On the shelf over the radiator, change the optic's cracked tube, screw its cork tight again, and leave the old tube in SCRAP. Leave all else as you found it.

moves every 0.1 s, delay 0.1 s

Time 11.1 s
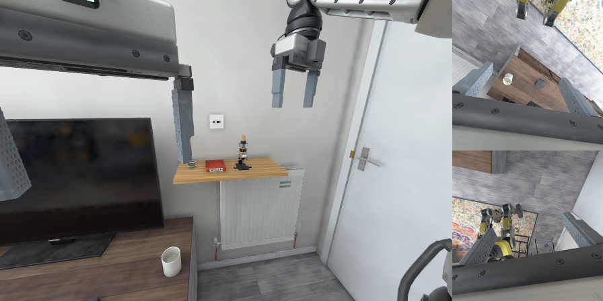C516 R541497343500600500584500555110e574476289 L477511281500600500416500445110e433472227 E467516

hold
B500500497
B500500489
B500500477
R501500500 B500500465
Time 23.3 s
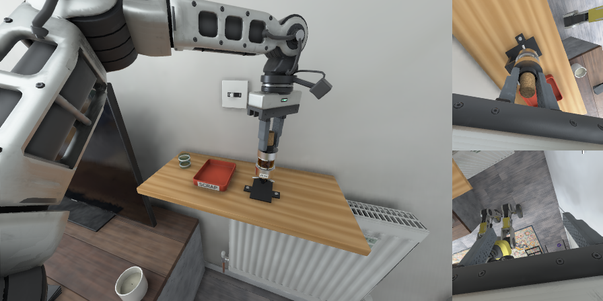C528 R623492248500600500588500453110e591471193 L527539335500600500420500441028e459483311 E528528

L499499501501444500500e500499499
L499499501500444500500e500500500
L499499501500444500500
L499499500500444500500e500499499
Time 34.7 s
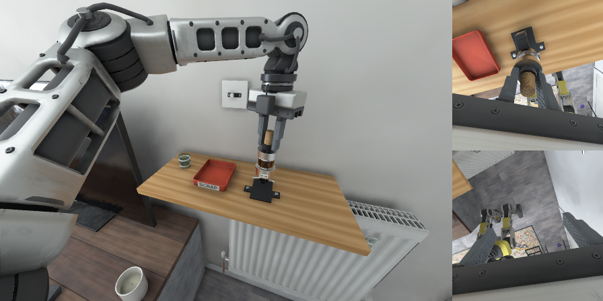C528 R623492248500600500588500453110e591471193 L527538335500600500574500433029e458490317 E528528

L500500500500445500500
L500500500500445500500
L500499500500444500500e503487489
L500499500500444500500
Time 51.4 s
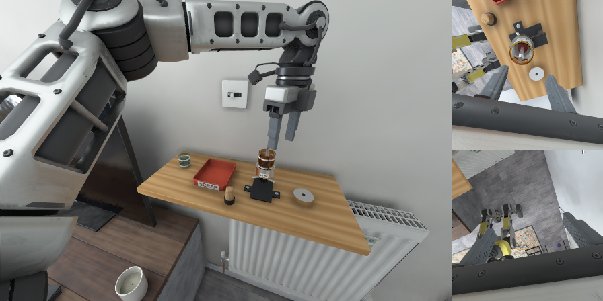C528 R623492248500600500588500453110e591471193 L532536334501600501575499566062e463487313 E528528

L493531502e493507506
L499530501e498508507
L500522500e500506505
L500511500
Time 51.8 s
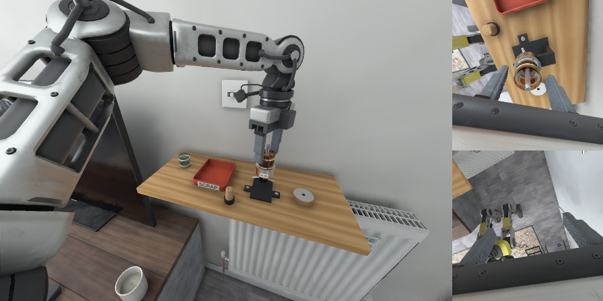C528 R623492248500600500588500453110e591471193 L527547335500600500572500570062e458489316 E528528

L500503500
hold
L500500500499500500460
L500500500499500500460
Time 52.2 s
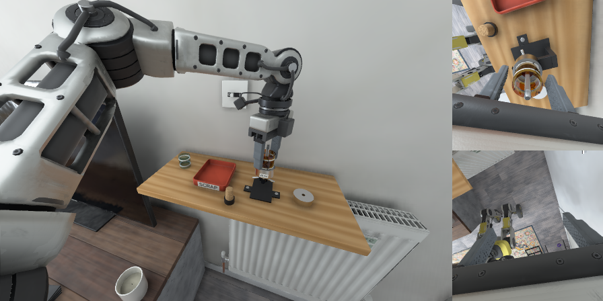C528 R623492248500600500588500453110e591471193 L527550335500600501572500569062e458490316 E528528

L500500500500500500460
hold
hold
hold
L500492500
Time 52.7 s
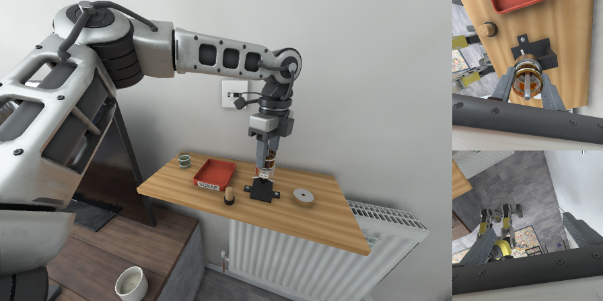C528 R623492248500600500588500453110e591471193 L527550335500600500572500569041e458490316 E528528

L500481500
L501466500
L500455500
L495456502
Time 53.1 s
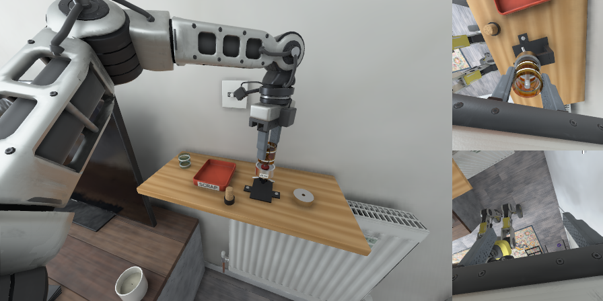C528 R623492248500600500588500453110e591471193 L527542335500600500572500570041e458487315 E528528

L489465506
L477479513
L466492519
L458504523
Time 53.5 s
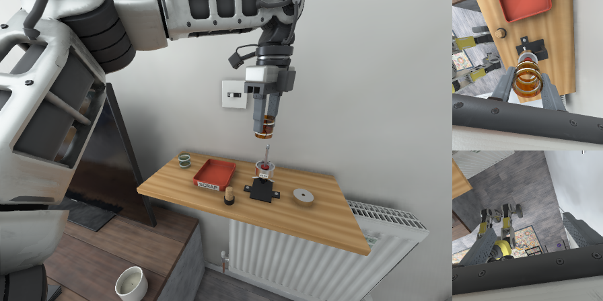C528 R623492248500600500588500453110e591471193 L522527338500600500572500569041e455484312 E528528

L456513525
L458522524e466512504
L463531521e469514504
L470539517e473517505
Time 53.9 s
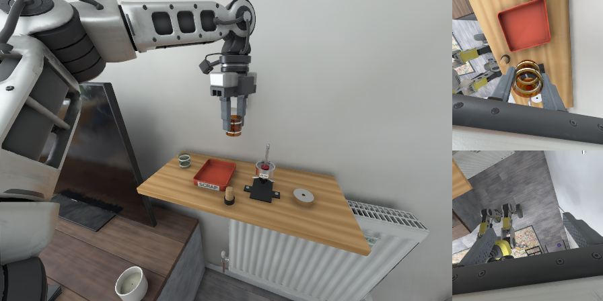C528 R623492248500600500588500453110e591471193 L504532348500600500572500569041e441488314 E528528

L478546513
L486549508e483524509
L492549504e487526511
L496538502
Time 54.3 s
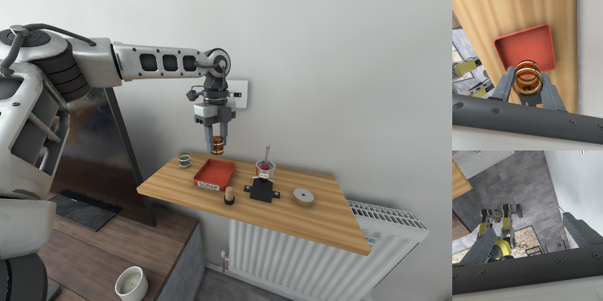C528 R623492248500600500588500453110e591471193 L493551354500600500572500569041e431497317 E528528

L499524501
L500511500
hold
hold
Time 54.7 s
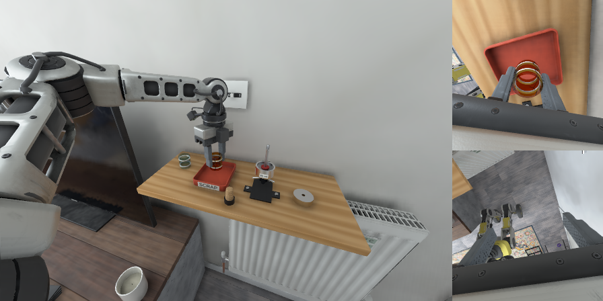C528 R623492248500600500588500453110e591471193 L492563354500600500572500569041e429503320 E528528

hold
L500505500
L500511500
L500516500
L500517500
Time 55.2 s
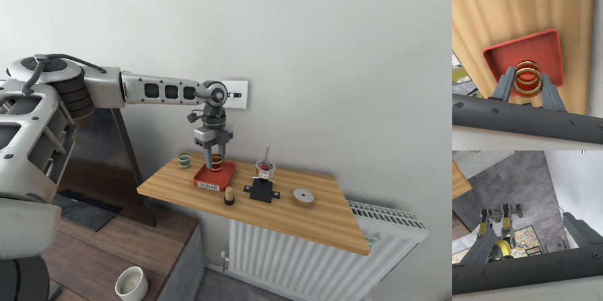C528 R623492248500600500588500453110e591471193 L492565355500600500572500569041e429504320 E528528

L500514500
L500509500
L500504499
hold
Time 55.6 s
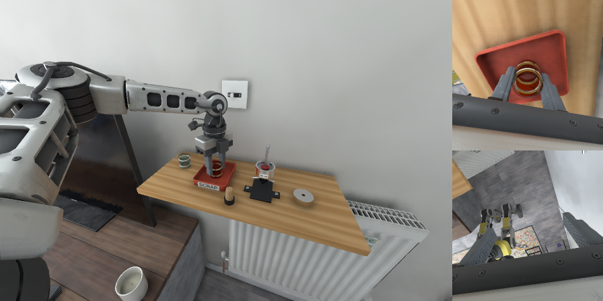C528 R623492248500600500588500453110e591471193 L492571355500600500572500570041e429506321 E528528

hold
L500501500500500500519
hold
L501501500
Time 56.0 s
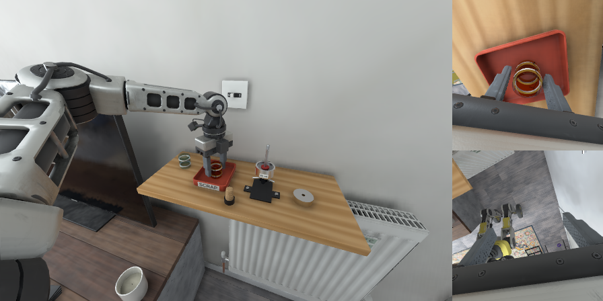C528 R623492248500600500588500453110e591471193 L492572354500600500572500570060e429506321 E528528

hold
L500498500
L500491500
L500483500
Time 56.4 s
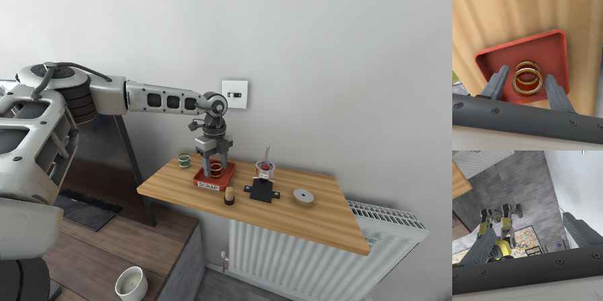C528 R623492248500600500588500453110e591471193 L492571354500600500572500570060e429506321 E528528

L499475501
L494472503
L481476510
L468483517500500500506
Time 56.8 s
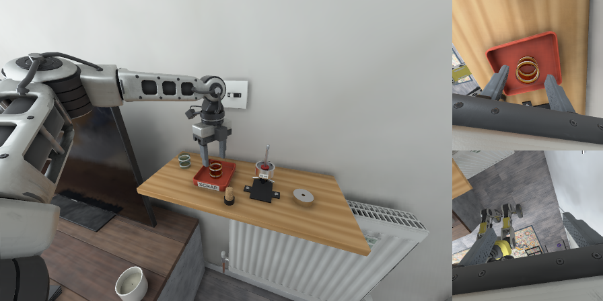C528 R623492248500600500588500453110e591471193 L490560355500600500572500569060e428503320 E528528

L458490522
L453497523e479506492
L454503523e480512494
L460507521e484517498
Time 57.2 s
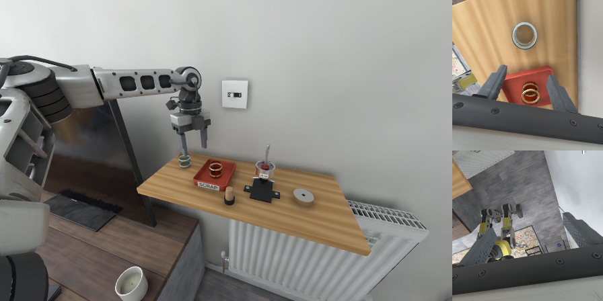C528 R623492248500600500588500453110e591471193 L472557365500600500572500570066e420505317 E528528

L474512514
L488513507
L496509502
hold
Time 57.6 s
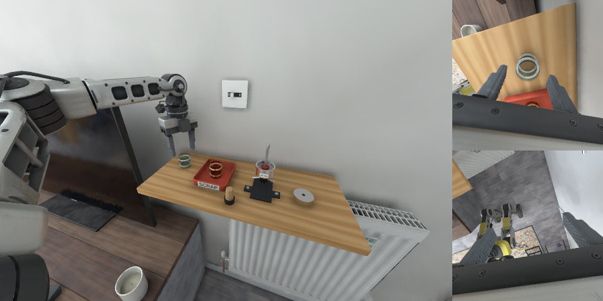C528 R623492248500600500588500453110e591471193 L462561370500600500572500570066e415511316 E528528

hold
hold
L501504500
L501509500
L500518499
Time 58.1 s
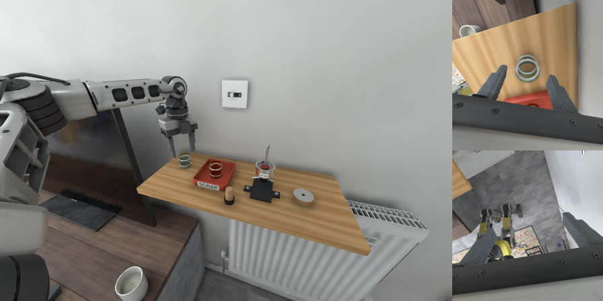C528 R623492248500600500588500453110e591471193 L462563370500600500572500569066e414511316 E528528

L500523499
L501519500
L501513500
hold
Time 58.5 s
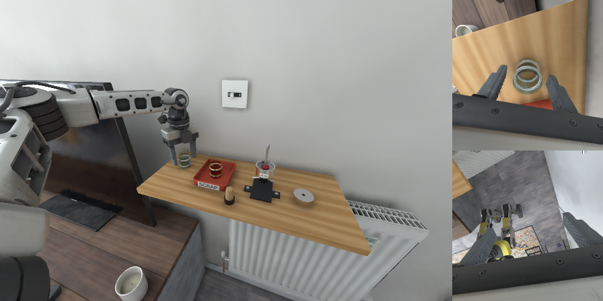C528 R623492248500600500588500453110e591471193 L463571370500600500572500570066e414514316 E528528

L500502500
hold
L500500500500500500460
L500500500500500500460
L500500500500500500460
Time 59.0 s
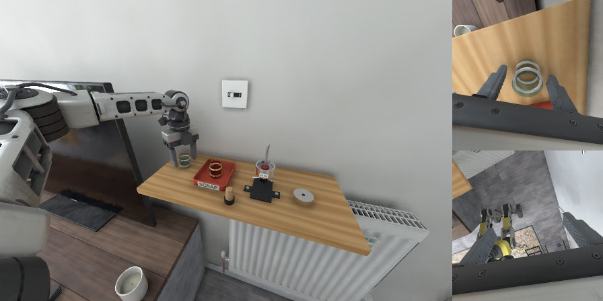C528 R623492248500600500588500453110e591471193 L463572370500600500572500570064e414514317 E528528

L500500500500500500460
hold
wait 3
L500492500
L500481500
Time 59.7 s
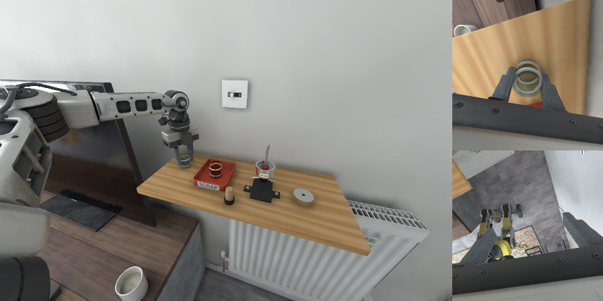C528 R623492248500600500588500453110e591471193 L463572370500600500572500570040e414514317 E528528

L503467499
L506456497
L511451493e510479498
L517451490
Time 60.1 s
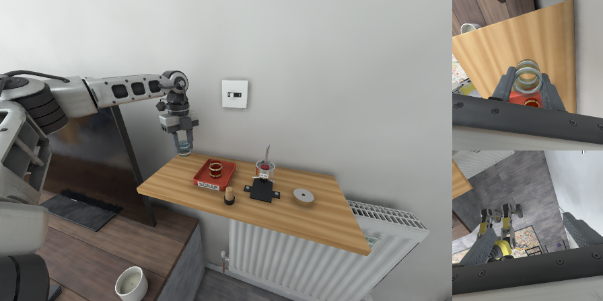C528 R623492248500600500588500453110e591471193 L464556369500600501572500570040e415510316 E528528

L524456487
L530461484
L535467481
L539472479
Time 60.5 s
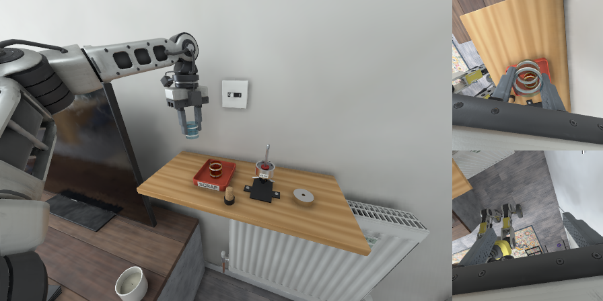C528 R623492248500600500588500453110e591471193 L476538363500600501572500570040e422501316 E528528

L542478478
L544482477e528482499
L544487476e529483498
L545490475
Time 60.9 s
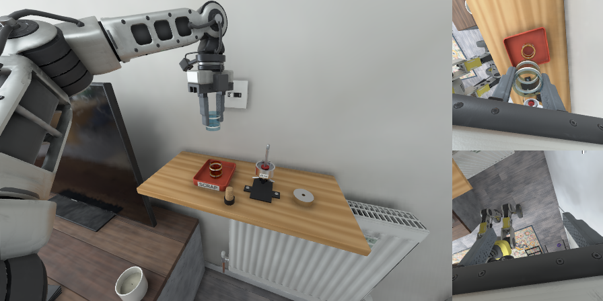C528 R623492248500600500588500453110e591471193 L494528353499600501572500570040e434493316 E528528

L546493475
L546496475
L546500475
L544504477
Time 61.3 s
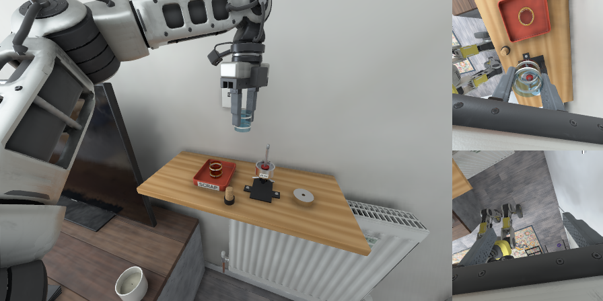C528 R623492248500600500588500453110e591471193 L514526342499600500572500570040e447488315 E528528

L534512482
L521522488
L509534495
L503541499e496510508
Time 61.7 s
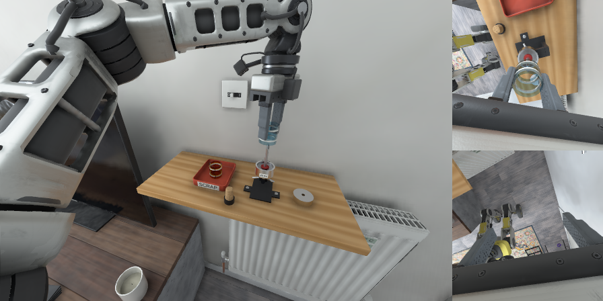C528 R623492248500600500588500453110e591471193 L527533335500600501572500570040e458488315 E528528

L500535500e496508506
L499523500
L500511500
hold
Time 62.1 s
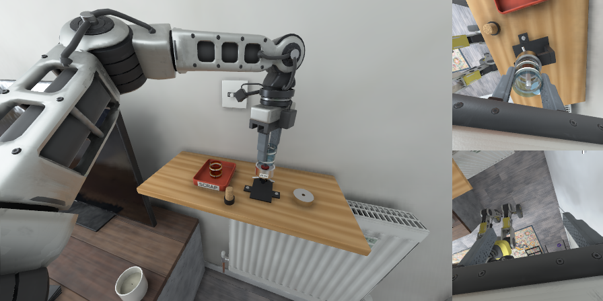C528 R623492248500600500588500453110e591471193 L527546335500600500572500570040e457492318 E528528

L500500500
hold
L499500500
L500504500
L500507501
L500509501
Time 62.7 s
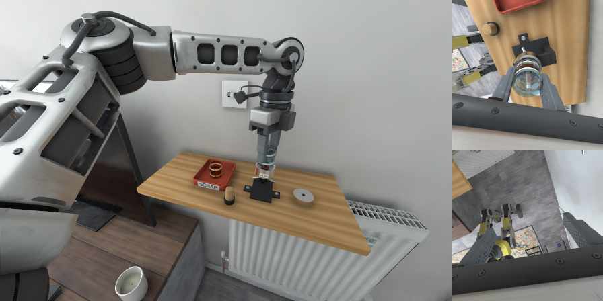C528 R623492248500600500588500453110e591471193 L527547335500600500572500570040e457492318 E528528

L500508500
L500505500
hold
hold
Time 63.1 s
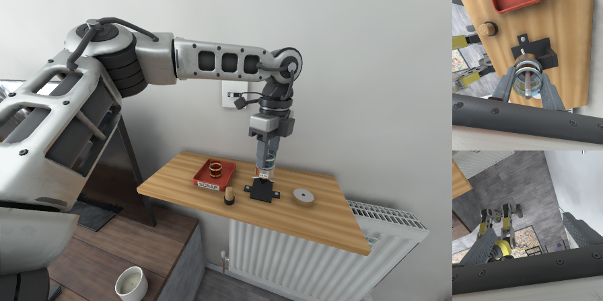C528 R623492248500600500588500453110e591471193 L527550335500600500572500570040e457493319 E528528

L500501500500500500520
hold
hold
hold
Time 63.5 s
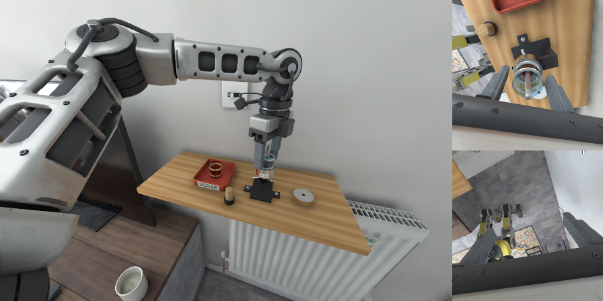C528 R623492248500600500588500453110e591471193 L527550335500600500572500570060e457494319 E528528

L500496500
L500489500
L500479500
L500470500
L505470498500502500500
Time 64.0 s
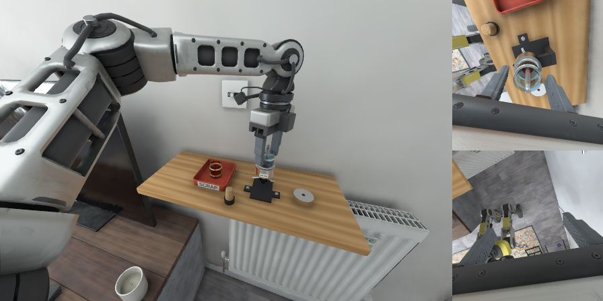C528 R623492248500600500588500453110e591471193 L527546335500600500572500570060e457492318 E528528

L514477496500504500500
L526488493500508500512
L538499490500512500500
L542512489500513500500
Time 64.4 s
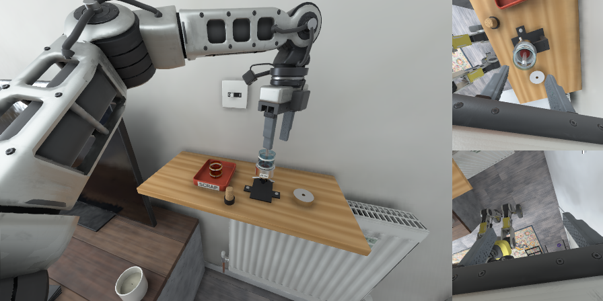C528 R623492248500600500588500453110e591471193 L533536333500600500576500565062e464490315 E528528

L539525490500512500500
L531535492500510500500
L522543494500508500500
L514546496500505499500
